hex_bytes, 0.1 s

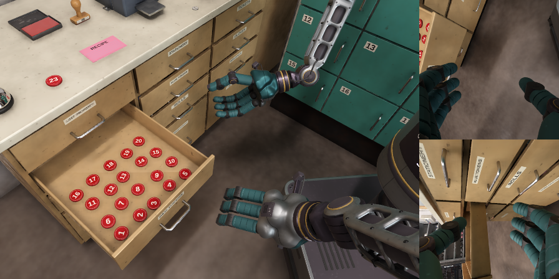R 83 830 846, -95 28 -10, 26 95 18, 104, tips 0 -67 232, 37 65 234, 0 65 235, -37 65 235. L 168 816 339, -36 86 36, 89 44 -16, 139, tips 0 85 232, 37 -83 235, 0 -83 235, -37 -83 235. Camera 899, 5 79 61, 100 -6 0

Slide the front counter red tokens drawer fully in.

82E80783F7B687C8B57C18008008008008008008008008008008008008147F085B7EC7BE8654EB800800800800800800800800800800800800
